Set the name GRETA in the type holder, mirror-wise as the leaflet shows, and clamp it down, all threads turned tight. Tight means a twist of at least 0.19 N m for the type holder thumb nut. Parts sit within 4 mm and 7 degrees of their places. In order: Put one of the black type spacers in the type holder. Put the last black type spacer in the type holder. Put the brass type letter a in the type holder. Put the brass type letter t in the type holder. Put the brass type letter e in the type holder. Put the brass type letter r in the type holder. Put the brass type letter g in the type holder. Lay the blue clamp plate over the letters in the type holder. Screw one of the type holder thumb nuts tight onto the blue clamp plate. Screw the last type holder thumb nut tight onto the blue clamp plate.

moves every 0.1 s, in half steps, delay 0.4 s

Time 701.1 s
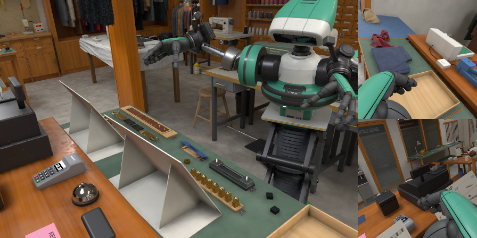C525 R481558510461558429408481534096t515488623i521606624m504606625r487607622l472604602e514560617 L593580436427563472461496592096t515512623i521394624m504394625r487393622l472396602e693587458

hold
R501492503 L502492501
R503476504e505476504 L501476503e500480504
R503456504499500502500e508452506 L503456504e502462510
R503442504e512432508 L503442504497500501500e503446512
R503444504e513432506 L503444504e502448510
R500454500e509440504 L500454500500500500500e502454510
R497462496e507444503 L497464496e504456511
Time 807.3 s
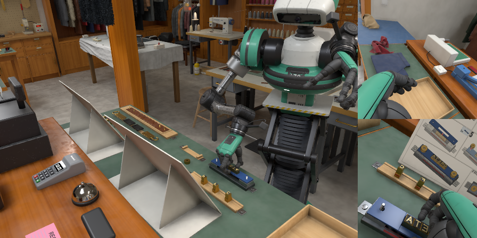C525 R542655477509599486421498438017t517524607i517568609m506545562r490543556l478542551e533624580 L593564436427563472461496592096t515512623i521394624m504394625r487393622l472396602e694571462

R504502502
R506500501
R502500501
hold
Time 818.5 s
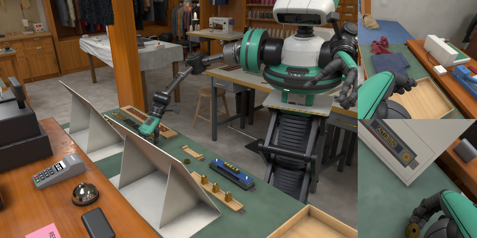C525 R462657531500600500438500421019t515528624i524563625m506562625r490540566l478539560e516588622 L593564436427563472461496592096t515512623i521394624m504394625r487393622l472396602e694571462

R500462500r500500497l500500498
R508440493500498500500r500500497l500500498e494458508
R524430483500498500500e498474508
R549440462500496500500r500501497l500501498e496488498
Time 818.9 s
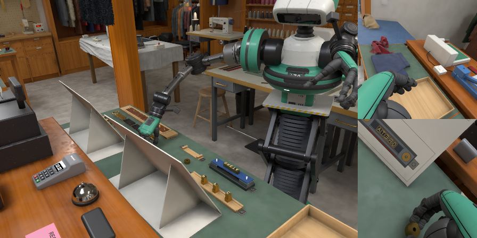C525 R461657531500600500438500421017t515531624i524563625m506561625r490540562l479540556e516588622 L593564436427563472461496592096t515512623i521394624m504394625r487393622l472396602e694571462

R574460442501494498500e496510489
R587478429501494498500t501513496m499492497l500501498
R594490425498494499500t501515495i499493498r499501499
R595496426498494499500t501517495i499492498m499491497l500501499
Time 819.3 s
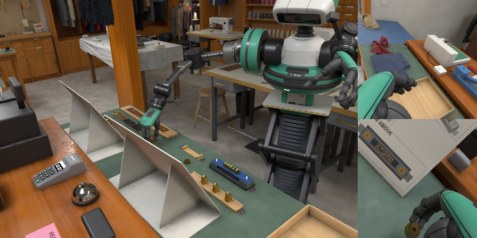C525 R463647529500600500439500421017t515531624i524563625m507561625r490540559l479540554e515581623 L593564436427562472461496592096t515512623i521394624m504394625r487393622l472396602e694571462

R595496426500494500500t501518494i499491497r500501499
R595496426500494500500m500490496r500501499
R595496426500494500500r500502499
R595496426
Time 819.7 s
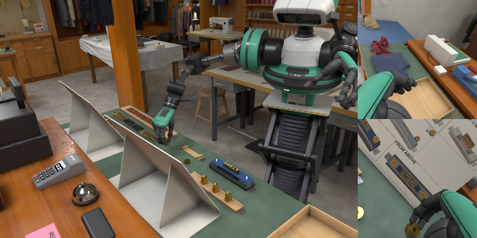C525 R480642517500600501442500418016t516531624i524563625m506561625r490541557l478541552e514588619 L593564436427563472461496592096t515512623i521394624m504394625r487393622l472396602e694571462

R594496425500496500500
R594496428498494499500
R594496428498494499500
R594496428500494500500
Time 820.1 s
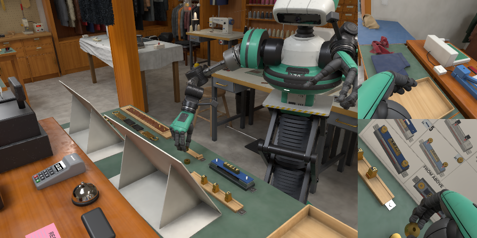C525 R501641501500600501446501416016t515531624i524563625m507561626r490543556l478542551e516602608 L593564436427563471461496592096t515512623i521394624m504394625r487393622l472396602e694571462

R594496428500494500500
R594496428500494500500
R594496429
R591498430500496500500
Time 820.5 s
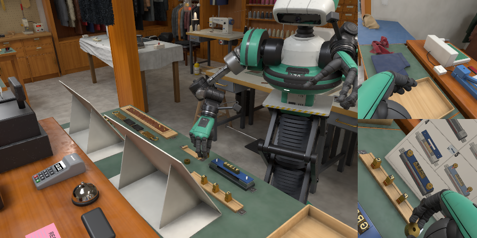C525 R518641488500600500448500415016t515531624i524563625m507561626r490543556l478542551e520612591 L593564436427563471461496592096t515512623i521394624m504394625r487393622l472396602e694571462

R586500437500496500500
R562514454499496502500
R534526474
R512522493
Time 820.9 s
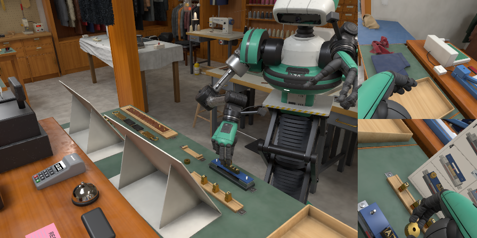C525 R539640472500600501451501413016t515531624i524563625m507561626r490543556l478542551e527618573 L593564436427563471461496592096t515512623i521394624m504394625r487393622l472396602e694571462

R503508499
hold
hold
hold
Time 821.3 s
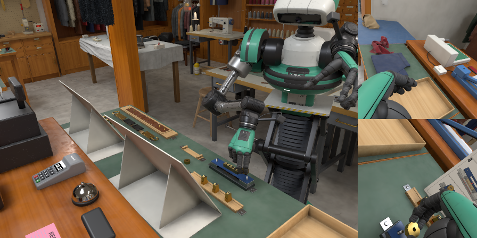C525 R550644464500600501453501412016t515531624i524563625m507561626r490543556l478542551e534620562 L593564436427563472461496592096t515512623i521394624m504394625r487393622l472396602e694571462

R502500501
R506504501502500501500t502518495
R509506500
R510508498503498504500
R507508499
R504510500
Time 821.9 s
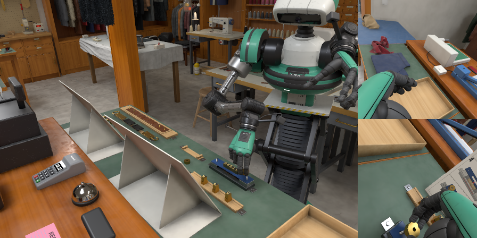C525 R550644464500600500453500412016t515531624i524563625m507561626r490543556l478542551e534620562 L593564436427563472461496592096t515512623i521394624m504394625r487393622l472396602e694571462

R502510501
R500510500
R499512502
R500498500
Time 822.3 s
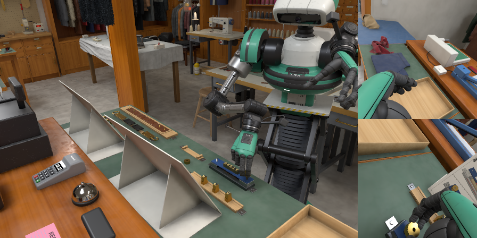C525 R552646464498600502454501411016t516531624i524563625m507561625r490543556l478542551e535620561 L593564436427563472461496592096t515512623i521394624m504394625r487393622l472396602e694571462

hold
hold
hold
hold
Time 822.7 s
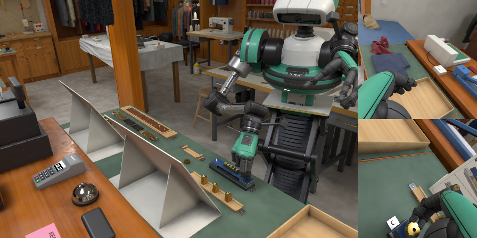C525 R552647463498600501454500411016t516531625i524562624m507560625r490543556l478542551e536621562 L593564437427562472461496592096t515512623i521394624m504394625r487393622l472396602e694571462

hold
R499500502
R497498501503502499500
R495498502
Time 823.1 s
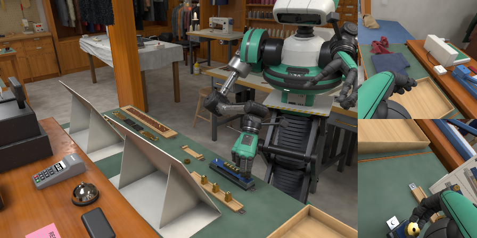C525 R552647463498600502454501411016t516531625i524562624m507560625r490543556l478542551e536621561 L593564436427563472461496592096t515512623i521394624m504394625r487393622l472396602e694571462

R496502500503502499500
R498506499
R500510500
R500512500
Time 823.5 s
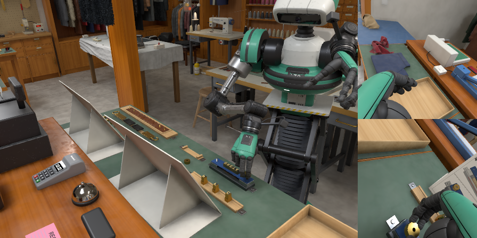C525 R552647464498600503453502412016t516531625i524562625m507560625r490543556l478542551e536621561 L593564436427562472461496592096t515512623i521394624m504394625r487393622l472396602e694571462

R499512502
R499510502
R500498500
R499498502
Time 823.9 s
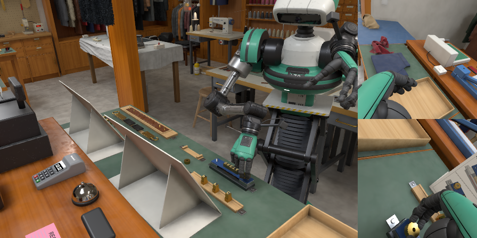C525 R551648464499600504453503412016t516531625i524563625m507560625r490543556l478542551e536621561 L593564436427563472461496592096t515512623i521394624m504394625r487393622l472396602e694571462

hold
hold
hold
hold
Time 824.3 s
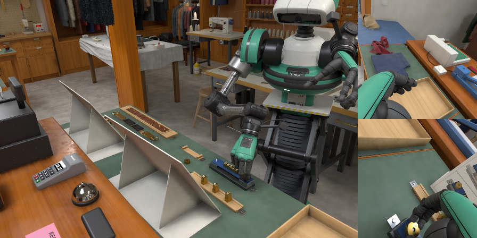C525 R551649463499600504453503412016t516531625i524563625m507560625r490543556l478542551e536621561 L593564436427562472461496592096t515512623i521394624m504394625r487393622l472396602e694571462

R501500498i498492498m499492497
R514500489496498498500t501509497i499496499m499496498
R525500485493498497500t501500500i500501500m501500500
R528500507t501500500m501501500
R519500534t503500500i501504500m501501500
R491502542t501498500m500497498
R465504532t500496500i500504500m499493497
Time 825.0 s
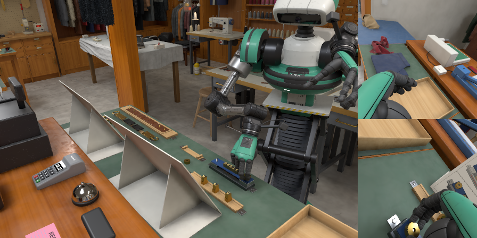C525 R551649463499600504453503412016t516530625i524563625m507560625r490543556l478542551e536621561 L593564436427562472461496592096t515512623i521394624m504394625r487393622l472396602e694571462

R454504503t500495500i498503500m498492496r500499502l500500502
R463504471t499497500m498497497r500498506l501498505
R494498448i498499500m499502500r500499504l500499503
R525498448i499498500m500502501r500497504l501498505
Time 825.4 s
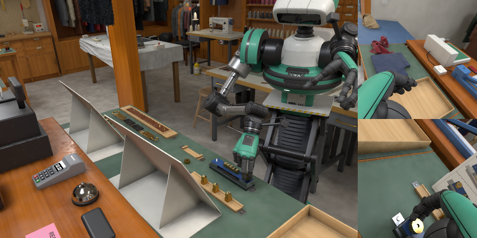C525 R553649466500600500454500411029t516529625i526569625m508576629r490543556l478542551e536622565 L593564436427563472461496592096t515512623i521394624m504394625r487393622l472396602e694571462

R548498474i500497500r500498504
R556498504t507505500
R542498533t513509500l500500502
R510500554r500500502e483508545
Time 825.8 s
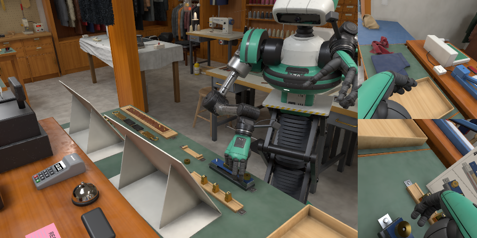C525 R547649462500600501453501412031t515524625i524572625m506568624r490541560l478540555e535621563 L593564437427563471461496592096t515512623i521394624m504394625r487393622l472396602e694571462

R474500550t501501500e470500548
R453502533t499500500r500501501
R450504498t498499500m499489497
R462502468i497492499
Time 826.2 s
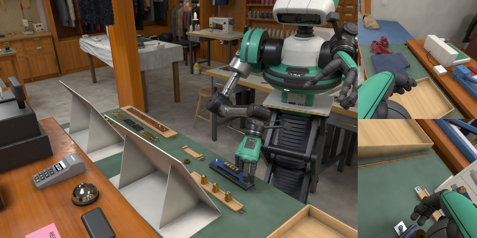C525 R555649462500600501454501411031t515523625i524569625m506569625r490539564l479539559e538622561 L593564436427562472461496592096t515512623i521394624m504394625r487393622l472396602e694571462

R496498447i499495500m500499500
R525498448i500499500m500501501
R545500475
R556498504t508506500m500501500
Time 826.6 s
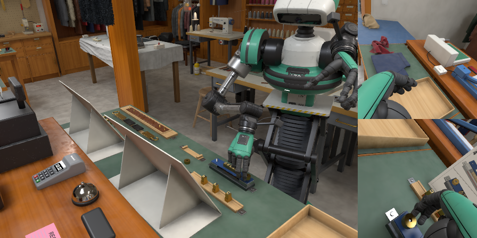C525 R549649467500600500454500411032t516525624i525573626m506569625r490540566l478539559e534622567 L593564436427563472461496592096t515512623i521394624m504394625r487393622l472396602e694571462

R541498535t513510500
R510500554
R474502550t500501500
R452502530
